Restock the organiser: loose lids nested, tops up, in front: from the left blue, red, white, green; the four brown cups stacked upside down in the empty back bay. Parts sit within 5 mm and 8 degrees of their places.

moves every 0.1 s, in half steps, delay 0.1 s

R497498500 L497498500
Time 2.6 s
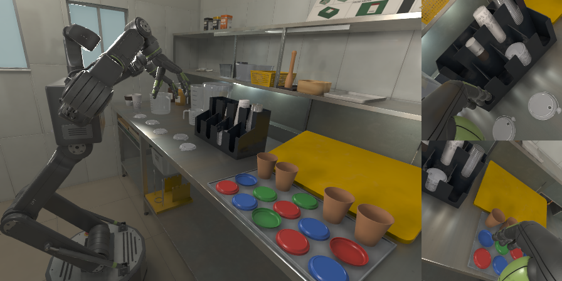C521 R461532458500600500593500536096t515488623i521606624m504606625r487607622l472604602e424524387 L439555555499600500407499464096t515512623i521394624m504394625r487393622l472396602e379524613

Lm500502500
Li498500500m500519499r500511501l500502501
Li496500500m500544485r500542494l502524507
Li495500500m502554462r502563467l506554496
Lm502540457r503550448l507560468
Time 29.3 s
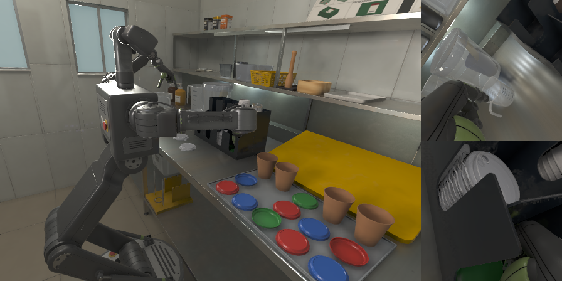C521 R543618538516598494524502597052t514500624i515591626m506544566r490541559l478540554e528550442 L430549619492598515412500452072t515512623i515394624m506457574r490460566l479461560e353546587

Rt500499500i500501500
Rt499496500i500503500
Rt500495500i500505500
Rt500489499i500512499m500499503r500500502l500500502
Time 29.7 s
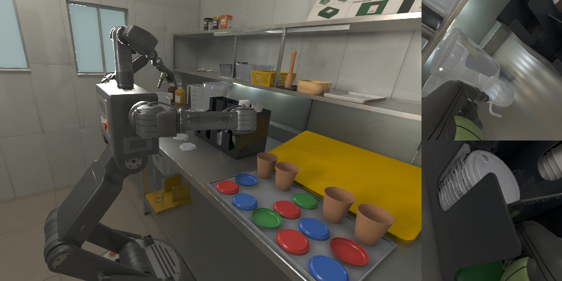C521 R543618537516598494524502597057t514498624i515594626m506544566r490541559l478540554e528550442 L430549619492598515412500452072t515512623i515394624m506457574r490460566l479461560e353546587

Rt501492499m500499505r500498503l500500503
Rm500500506r500498503l500500503
Rt501499500m500500504r500499503
Ri500501500m500500503l500500502
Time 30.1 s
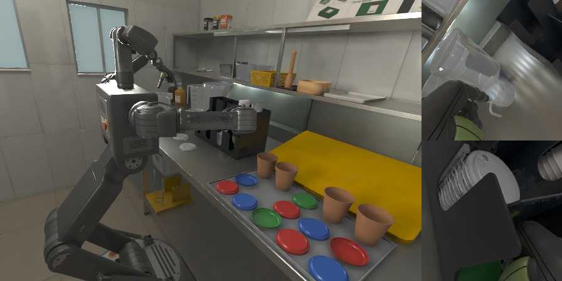C521 R543618537516598494524502597070t514489623i515604624m506544572r490539562l478540557e528550442 L430549619492598515412500452072t515512623i515394624m506457574r490460566l479461560e353546587

Rr500500502
Rr500500502
Rl501500501
R500496497r500501501
R500494497l501499501
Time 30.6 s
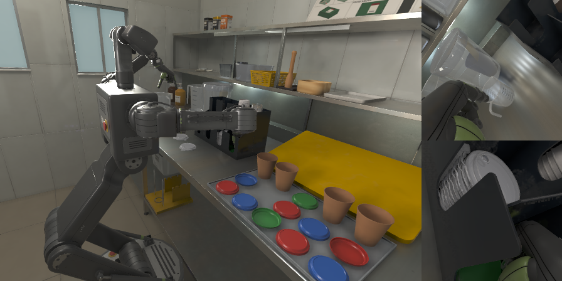C521 R543618537516598494524502597071t515488623i515605624m506543574r490539565l478540559e528550442 L430549619492598515412500452072t515512623i515394624m506457574r490460566l479461560e353546587

R500488497
R500478497503500500500
R500458497
R500436497504500498500
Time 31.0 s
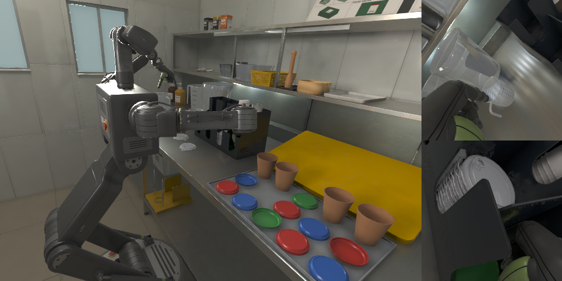C521 R543614537517598495524501597071t515488623i515605624m506543574r490540566l479539559e529548441 L431549620492598515412500452072t515512623i515394624m506457574r490460566l479461560e353546587

R500412497e499456489
R500396497e495444493
R500388497
R495392493
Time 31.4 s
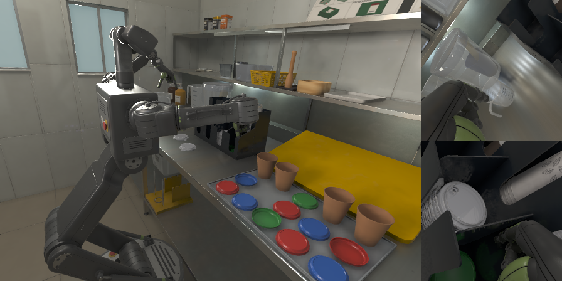C521 R543596537517598497524499597071t515488623i515605624m506543574r490540566l479539559e528541439 L430549619492598515412500452072t515512623i515394624m506457574r490460566l479461560e353546587

R483406483500504500500
R468426472500508500500
R455456457500518500500e493458471
R447482442500528500500
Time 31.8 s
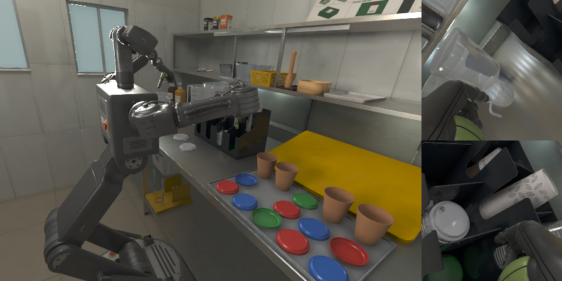C521 R537578532517598496530499595071t515488623i515605624m506543574r490540566l479539559e526529434 L431549619492598515412500452072t515512623i515394624m506457574r490460566l479461560e353546587

R446500433500534500500
R451510430500538500500
R459516429500538500500
R466520424500538500500e496488473
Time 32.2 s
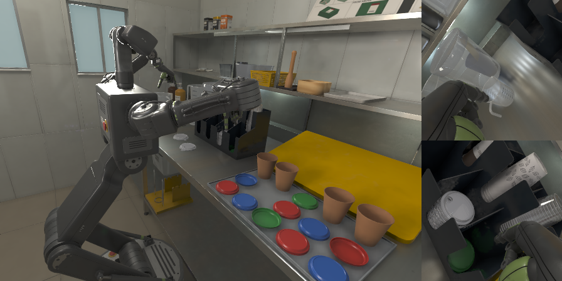C521 R526579518516598492554498584071t515488623i515605624m506543574r490540566l479539559e525525426 L430549619492598515412500452072t515512623i515394624m506457574r490460566l479461560e353546587

R473524422499540502500e497490472
R480522420499540502500e497496475
R490526420500538500500e500504472
R500528420500538500500e499508469
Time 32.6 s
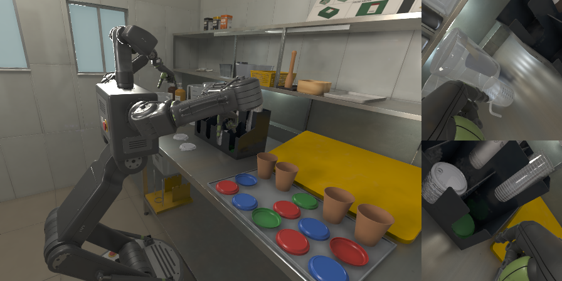C521 R521585501512599488576498565071t515488623i515605624m506543574r490540566l479539559e525524419 L430549619492598515412500452072t515512623i515394624m506457574r490460566l479461560e353545587

R510532421499540502500e501512467
R517532424499540502500
R527532427500538500500
R533534429498538499500
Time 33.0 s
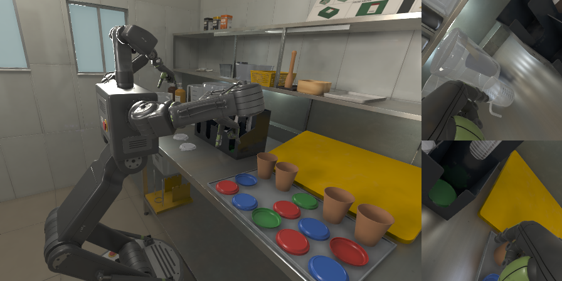C521 R525592485508599485591499540071t515488623i515605624m506543574r490540566l479539559e525528411 L430549619492598515412500452072t515512623i515394624m506457574r490460566l479461560e353545587

R541536433498538499500
R547536438499538502500e496522466
R552540442500536500500
R554544446500534500500
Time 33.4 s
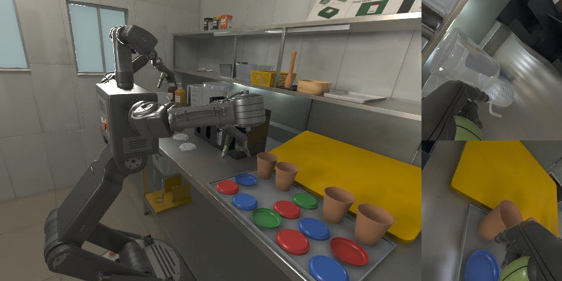C521 R534601472503599483599499514071t515488623i515605624m506543574r490540566l479539559e524534403 L430549619492598515412500452072t515512623i515394624m506457574r490460566l479461560e352546587

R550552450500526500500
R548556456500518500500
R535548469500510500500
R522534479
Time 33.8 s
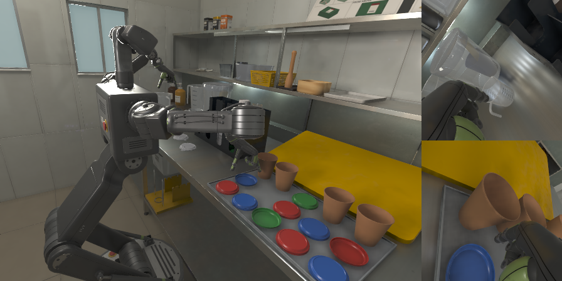C521 R544612463500599483600500499071t515488623i515605624m506543574r490540566l479539559e524541397 L431549619492598515412500452072t515512623i515394624m506457574r490460566l479461560e353545587

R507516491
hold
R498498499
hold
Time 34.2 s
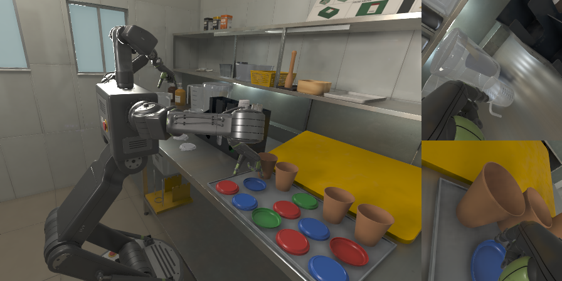C521 R545614461500598483600500499071t515488623i515605624m506543574r490540566l479539559e524542396 L431549619492598515412500452072t515512623i515394624m506457574r490460566l479461560e353545587

hold
R509498489e496494492
R517498478
R527496466501502498500
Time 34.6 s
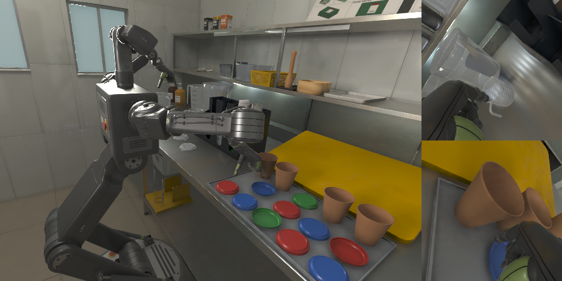C521 R547614460500598483600500499071t515488623i515605624m506543574r490540566l479539559e523541396 L431549619492598515412500452072t515512623i515394624m506457574r490460566l479461560e352545587

R531498458
R528498461
R521498473498500499500
R511498486
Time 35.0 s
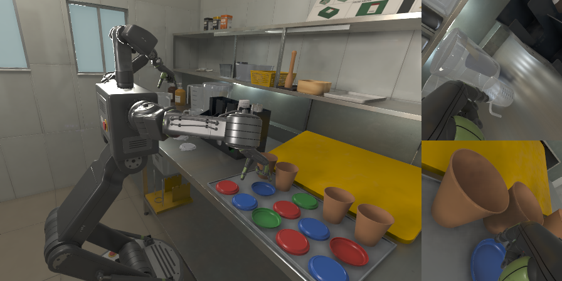C521 R553614453500599483600499498071t515488623i515605624m506543574r490540566l479539559e520543388 L431549619492598515412500452072t515512623i515394624m506457574r490460566l479461560e352545587

hold
hold
R498498499
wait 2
R500498497500494500500
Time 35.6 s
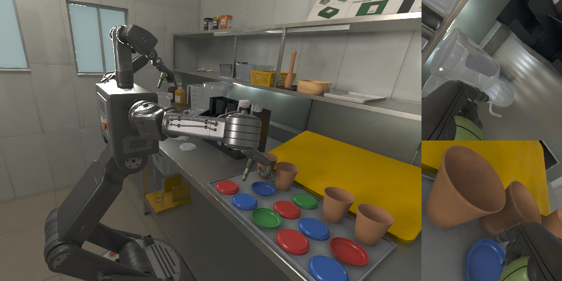C521 R554614452501598482600499498071t515488623i515605624m506543574r490540566l479539559e519543387 L431549619492598515412500452072t515512623i515394624m506457574r490460566l479461560e352545587

R501498496500488500500
R502498494502478501500
R505498491502470501500
R506498489500464500500
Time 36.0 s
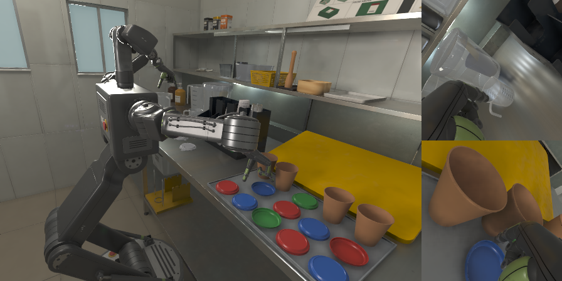C521 R554614451502598483600499507071t515488623i515605624m506543574r490540566l479539559e517544384 L431549619492598515412500452072t515512623i515394624m506457574r490460566l479461560e352545587

R506498489500462500500
R506498489501462498500
R506498489503462500500
R506500489502462501500
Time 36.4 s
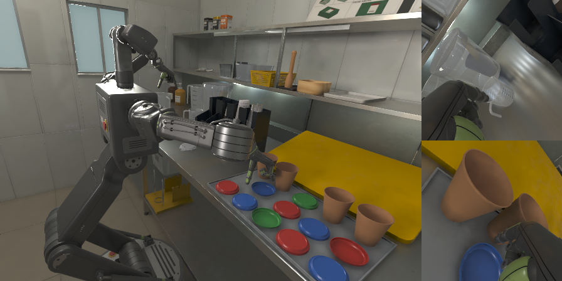C521 R556614449508598484593499537071t515488623i515605624m506543574r490540566l479539559e510547373 L431549619492598515412500452072t515512623i515394624m506457574r490460566l479461560e352545587

R509498489500462500500
R509498489500462500500
R506498489502466501500
R503498493502474501500
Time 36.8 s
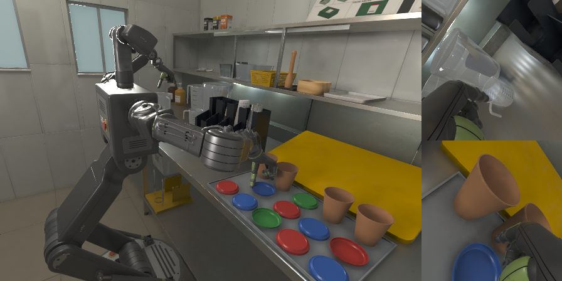C521 R558614447511598486581499559071t515488623i515605624m506543574r490540566l479539559e505549369 L430549619492598515412500452072t515512623i515394624m506457574r490460566l479461560e352545587

R501498496500482500500
R502498497
hold
hold
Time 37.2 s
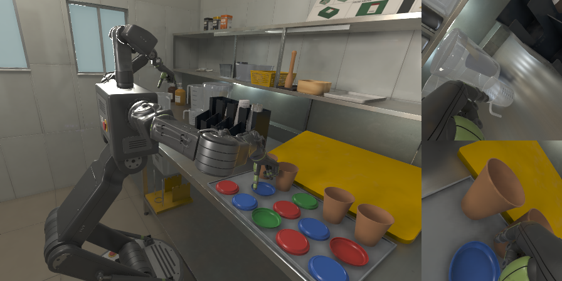C521 R559614446513599488572499569071t515488623i515605624m506543574r490540566l479539559e503550367 L430549619492598515412500452072t515512623i515394624m506457574r490460566l479461560e352545587

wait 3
R497500500
hold
R499500502
hold
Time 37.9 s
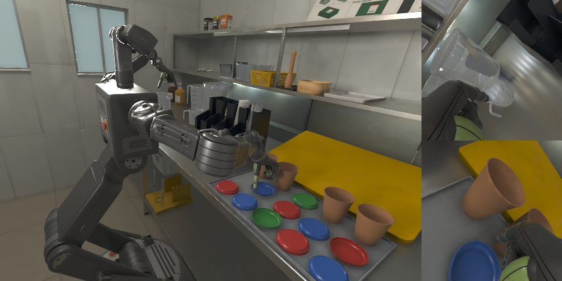C521 R559614446512599488572499569071t515488623i515605624m506543574r490540566l479539559e503550367 L430549619492598515412500452072t515512623i515394624m506457574r490460566l479461560e352545587

hold
R501506498
R502514497
R504522498
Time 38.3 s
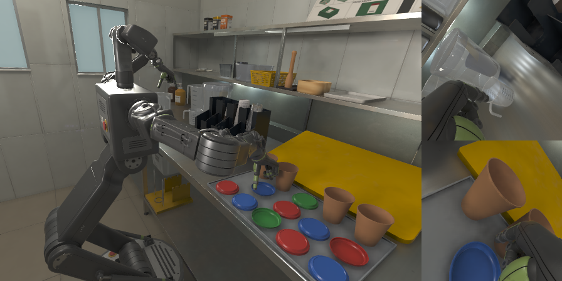C521 R559614446512599488572499569071t515488623i515605624m506543574r490540566l479539559e503550367 L430549619492598515412500452072t515512623i515394624m506457574r490460566l479461560e352545587

R504524498
R501520498
R498514499
hold
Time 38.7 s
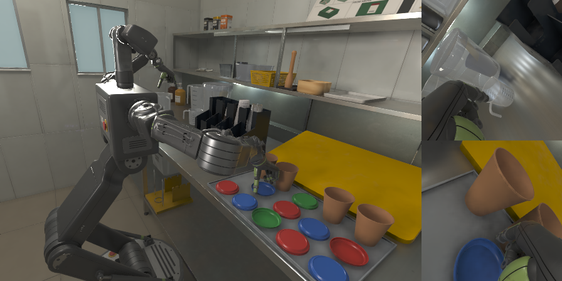C521 R559620446512599488572499569071t515488623i515605624m506543574r490540566l479539559e504550368 L431549619492598515412500452072t515512623i515394624m506457574r490460566l479461560e352545587

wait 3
R500498500
hold
R500496500
hold
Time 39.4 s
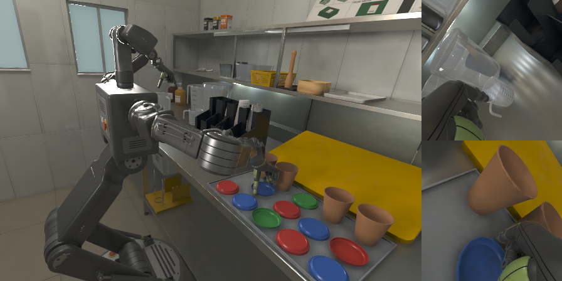C521 R559620446512599488572499569071t515488623i515605624m506543574r490540566l479539559e504550368 L431549619492598515412500452072t515512623i515394624m506457574r490460566l479461560e352545587

R500498500
hold
Rt500504501i500495501
hold
Rt500505501i500494501
hold
